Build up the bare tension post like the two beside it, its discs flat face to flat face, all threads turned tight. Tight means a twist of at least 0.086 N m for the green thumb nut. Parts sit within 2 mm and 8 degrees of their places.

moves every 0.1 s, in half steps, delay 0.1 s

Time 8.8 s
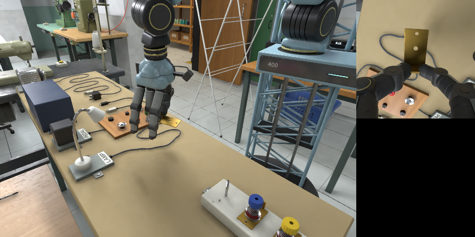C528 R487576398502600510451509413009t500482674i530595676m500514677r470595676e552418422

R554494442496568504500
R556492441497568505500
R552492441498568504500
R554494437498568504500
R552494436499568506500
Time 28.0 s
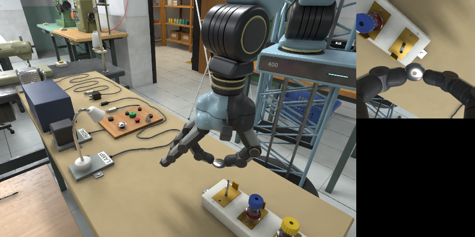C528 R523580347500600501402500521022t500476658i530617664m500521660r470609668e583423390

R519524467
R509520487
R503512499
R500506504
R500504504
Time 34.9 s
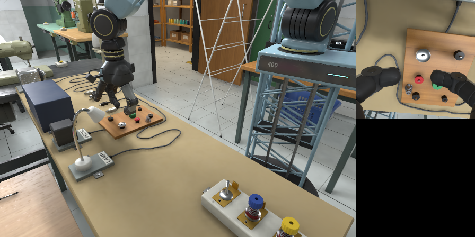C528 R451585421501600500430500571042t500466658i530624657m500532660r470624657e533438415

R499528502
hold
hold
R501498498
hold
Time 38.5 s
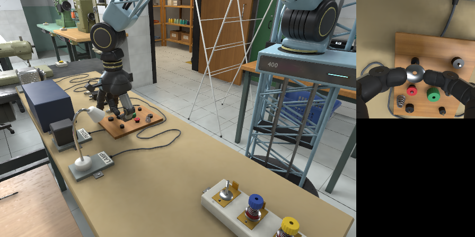C528 R447593424500600500431500572022t500476658i530598675m500521660r470597675e529442416

hold
hold
R504478497
R513458491
R539450475500496500500
R568458458501492498500
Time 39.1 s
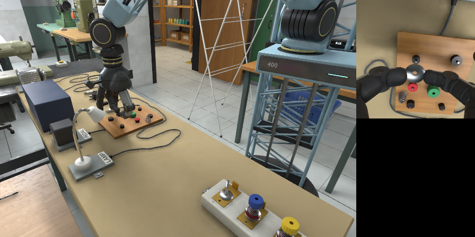C528 R448589423500600500431500572022t500476658i530595676m500521660r470595676e531439416

R585470446501488498500
R592480441500486500500
R593488439500486500500e566462475
R593490435501484498500
R590494431501484498500
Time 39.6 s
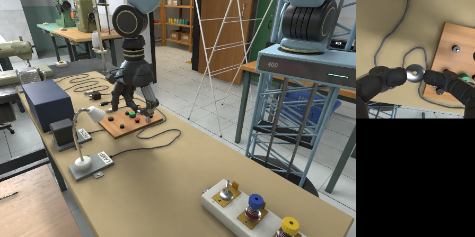C528 R467582412499600500424500565022t500476658i530595676m500521660r470595676e548427412

R585496428501484498500
R582496425501482498500
R580496419500482500500
R578496416498482499500
R573496416499482497500
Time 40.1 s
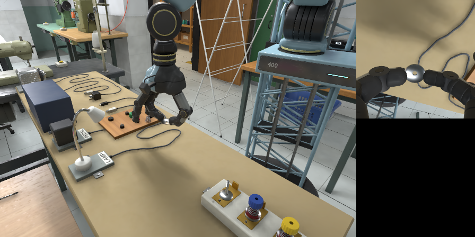C528 R493580391499600500415499552022t500476658i530595676m500521660r470595676e564421406

R568496413501482498500
R564496407500484500500
R562496403498484499500
R557498403498484499500
R553500402500484500500
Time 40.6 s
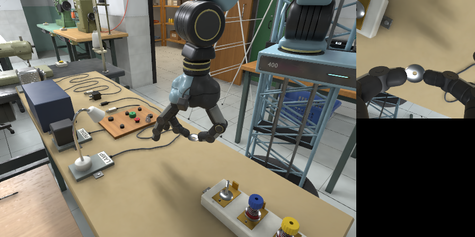C528 R511579368500600500407500538022t500476658i530595676m500521660r470595676e576419399

R552504401500486500500
R547508405498488499500
R540514415498490499500
R529520438500492500500
R519526462
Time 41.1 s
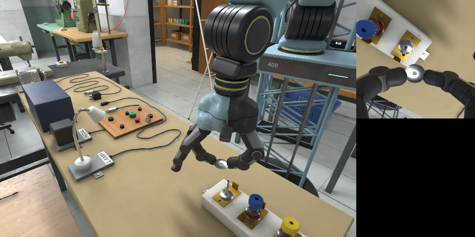C528 R524581346500600500404500527022t500476658i530595676m500521660r470595676e584423389

R508520484
R503512499498500499500
R500506504
R500504504
hold
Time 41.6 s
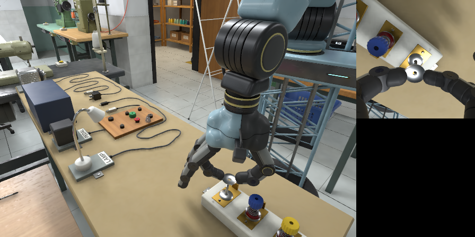C528 R527585339500600500403500524022t500476658i530595676m500521660r470595676e584427385

hold
hold
R499502502
R498504504
R500506504
R502508505
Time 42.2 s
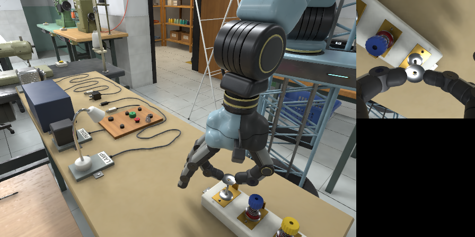C528 R527586339500600500403500525022t500476658i530595676m500521660r470595676e584427385

R501508503
R499506502
R500506500
R500508500
hold
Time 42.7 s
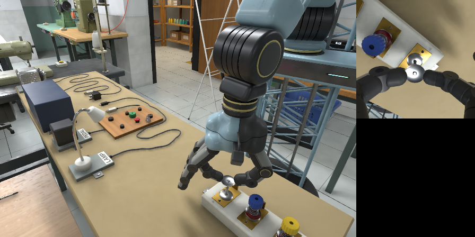C528 R527588340500600500403500525022t500476658i530595676m500521660r470595676e583428384

hold
R500500500
hold
hold
R499512502
R499524502
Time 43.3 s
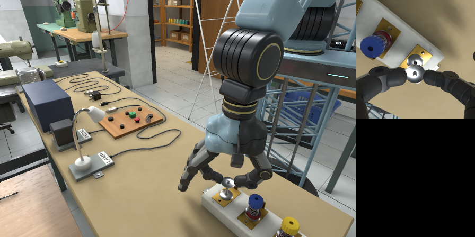C528 R527589340500600500403500525022t500476658i530595676m500521660r470595676e583428384

R500532500
R500532500
R500526500
R500518500t500504498m500494497
R502508501t500501499m500498499
